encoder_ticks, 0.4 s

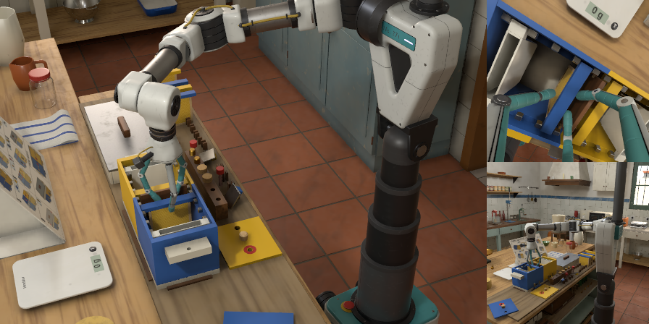R joints 80 33 -82 75 -104 94 -41, 602 -154 149, -1 -10 -99, -13 -99 10, 36, tips 0 -30 201, 19 11 200, -19 11 200. Torso joints 424. Base. Camera 1084 1137 1212, -39 -72 -57, -87 48 -2
2954,2418,1117,2898,870,3120,1584,36,0,-30,201,19,11,200,-19,11,200,424,0,0,2048

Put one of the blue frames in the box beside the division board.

2977,2423,1125,2907,884,3145,1584,36,0,-30,201,20,11,200,-19,11,200,424,0,0,2048
